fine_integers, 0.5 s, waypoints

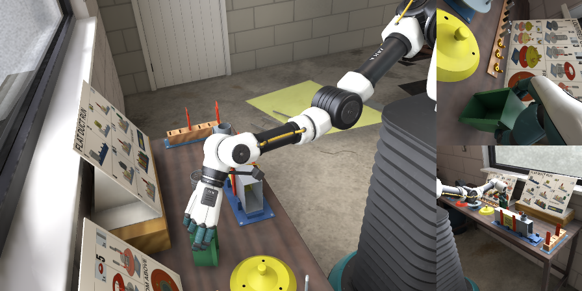R 716 -57 866, 34 -17 -93, 43 90 -1, 48, tips 16 14 124, 23 77 125, 6 78 125, -10 40 61, -21 40 56. Base. Camera 809 524 1521, -23 -80 -56, -94 34 -10
71557,-5720,86625,6112,26921,-1278,4842,1573,1380,12414,2309,7691,12477,585,7754,12523,-953,3980,6118,-2081,3962,5556,0,0,0

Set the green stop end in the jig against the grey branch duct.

71522,-6116,88779,5945,26876,-1179,3342,1559,2943,12215,2258,7006,12392,560,6730,12310,-949,4072,5691,-2120,4111,5165,-13,-32,-1
